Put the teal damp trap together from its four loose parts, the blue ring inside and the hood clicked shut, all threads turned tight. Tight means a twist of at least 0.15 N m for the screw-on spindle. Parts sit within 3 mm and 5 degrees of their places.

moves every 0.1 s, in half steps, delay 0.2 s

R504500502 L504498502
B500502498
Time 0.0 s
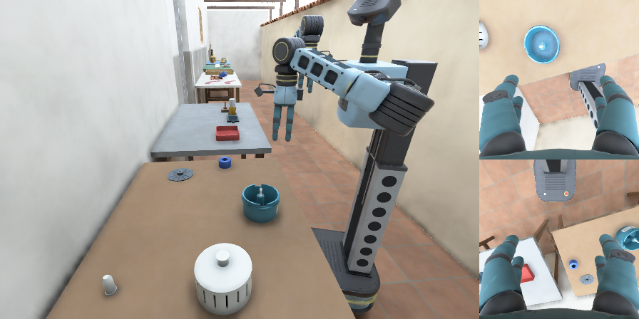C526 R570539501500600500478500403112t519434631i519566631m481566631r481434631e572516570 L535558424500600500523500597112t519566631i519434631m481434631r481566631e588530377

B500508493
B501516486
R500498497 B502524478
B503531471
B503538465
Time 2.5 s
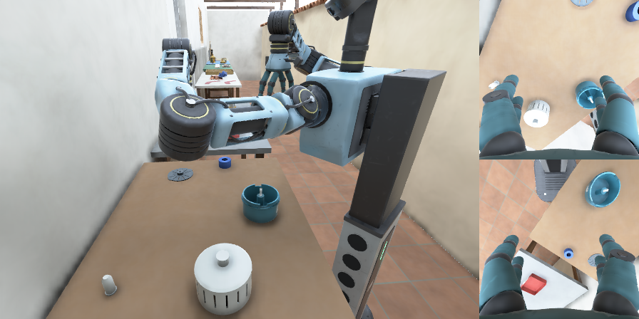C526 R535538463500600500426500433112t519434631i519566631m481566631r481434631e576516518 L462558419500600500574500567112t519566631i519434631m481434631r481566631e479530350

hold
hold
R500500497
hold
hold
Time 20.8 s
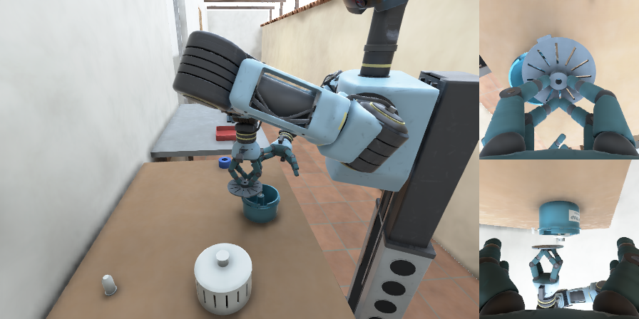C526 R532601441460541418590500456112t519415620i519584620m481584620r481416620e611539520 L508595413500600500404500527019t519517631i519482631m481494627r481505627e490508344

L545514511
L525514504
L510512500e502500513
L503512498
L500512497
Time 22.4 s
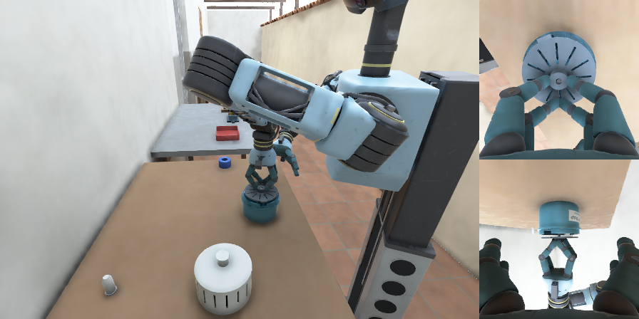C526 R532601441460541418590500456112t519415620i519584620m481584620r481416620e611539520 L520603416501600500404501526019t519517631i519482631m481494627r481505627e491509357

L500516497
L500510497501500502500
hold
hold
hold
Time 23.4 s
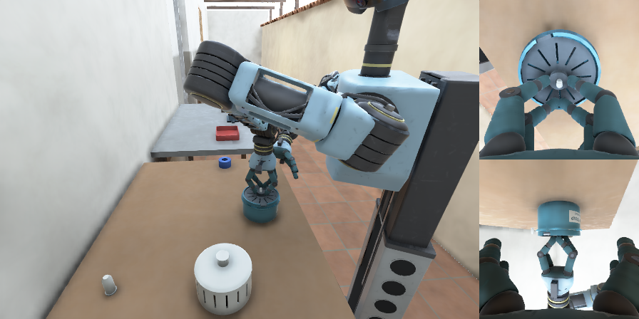C526 R531603438460541418590500456112t519415620i519584620m481584620r481416620e607540520 L520607416500600500404500527021t519518631i519480631m481494628r481507628e491511358

R466534420 L481452481t500523500i500477499m500472503r500528503
R468534422 L448456456500506500500t500524500i500477499m500467503r500532503
R470532425 L414474430500510500500t500516500i500484500m500474502r500526502
R473526436 L389494410500514500500i500492500
R478520449501502502500 L382504403500518500500m500493500
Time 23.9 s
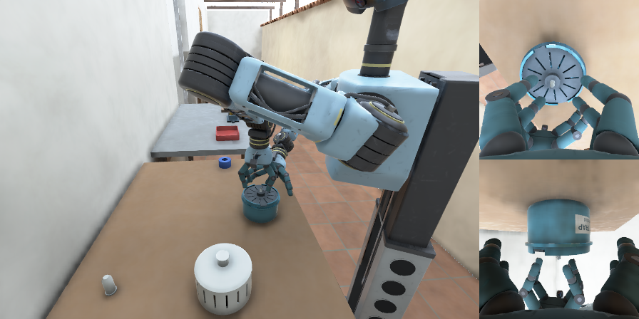C526 R523610421460540418590500456112t519415620i519584620m481584620r481416620e588549518 L514600412500600500404500529065t519541631i519460631m481466631r481534631e490508352

R488512469 L382508403498520501500
L383508405498522501500m500498500r500502500e513544389
L383510405498522501500e516558397
L380510404498524501500e519556411
L379512403498524504500
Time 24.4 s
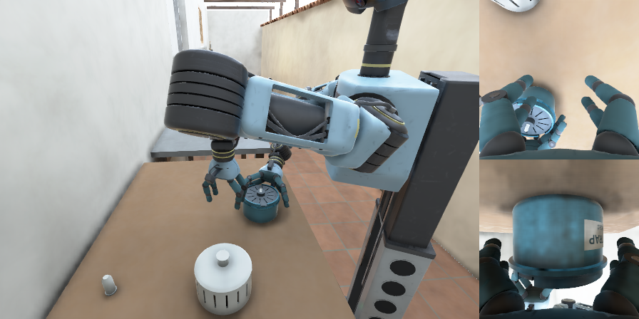C526 R519614413459541418590500456112t519415620i519584620m481584620r481416620e579555514 L488600392501600501409501542073t518545631i519455631m481456631r481544631e491512324

L380510404498524504500e520542446
L380510404498522504500
L380510404498522501500
L380510404498520501500
L381512406498518501500
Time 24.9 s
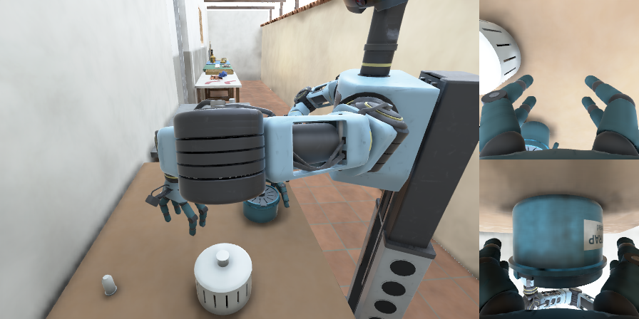C526 R519614413459541418590500456112t519415620i519584620m481584620r481416620e579555514 L461603371501600501418500558073t518545631i519455631m481455631r481545631e496523308

L383512408500516503500
L385514411500514503500
L402518423
L423520440498504504500
L456514463
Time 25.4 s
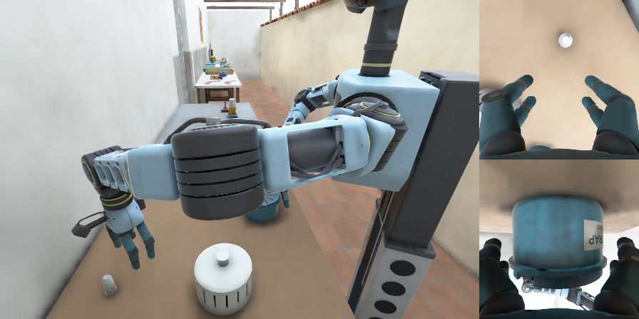C526 R519614413459541418590500456112t519415620i519584620m481584620r481416620e579555514 L435606351502600501426501568073t519545631i519455631m481455631r481545631e495528308

L481506484
L495500496
hold
hold
hold
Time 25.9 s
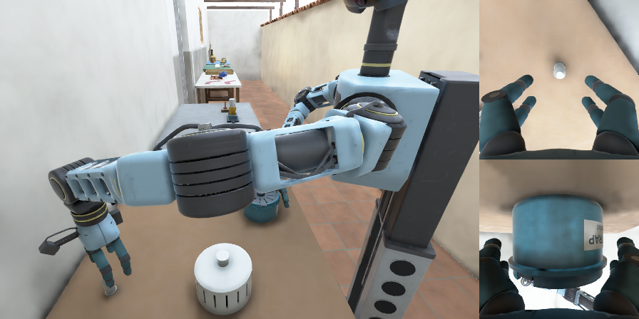C526 R519614413459541418590500456112t519415620i519584620m481584620r481416620e579555514 L427608344500600500427500568073t518545631i519455631m481455631r481545631e493530311

hold
L504498502
R504500502 L505498504
hold
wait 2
Rt500503501i500496501m500496501r500504501 L503510500t500494500i500505500m500505500r500495500
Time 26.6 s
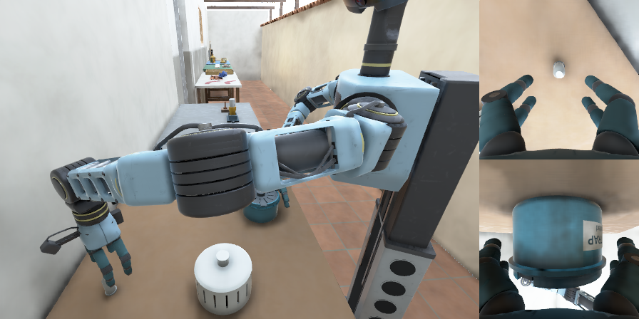C526 R519614413459541418590500456112t519415620i519584620m481584620r481416620e579555514 L427608345500600500427500568073t518545631i519455631m481455631r481545631e493530312

L503524500t500488500i500511500m500511500r500489500
Rt500504502i500496502m500496502r500504502 L503538500t500488500i500511500m500511500r500489500
Rt500505503i500494504m500494504r500506504 L501544502t500488500i500511500m500511500r500489500e491514514
Rt500505504 L503538500t500488500i500512500m500512500r500488500e489512515
Rt500505504 L502528499t500488500i500512500m500512500r500488500
Rt500505503i500496503m500496503r500504503 L503514500t500487500i500513500m500513500r500487500
